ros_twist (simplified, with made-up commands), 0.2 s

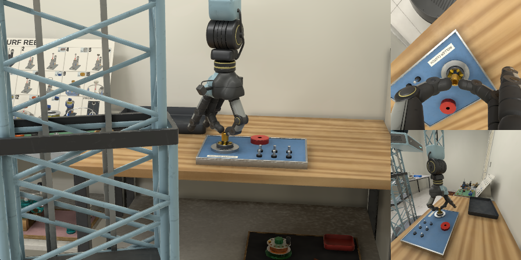R 433 -395 68, 0 0 -100, 87 50 0, 12, tips 0 -21 158, 30 108 170, 0 15 160, -30 108 170. Camera -1277 19 580, 94 -18 -28, -19 -98 -1

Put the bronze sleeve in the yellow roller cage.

twist: {linear: {x: -0.001, y: -0.004, z: -0.012}, angular: {x: 0.00, y: 0.00, z: 0.02}}
gripper: {position: 0.000}
thumb: {thumb_x: 0.000, thumb_y: 0.000, thumb_z: 0.000}
index: {index_x: 0.000, index_y: 0.000, index_z: 0.000}
middle: {middle_x: 0.000, middle_y: 0.000, middle_z: 0.000}
ring: {ring_x: 0.000, ring_y: 0.000, ring_z: 0.000}
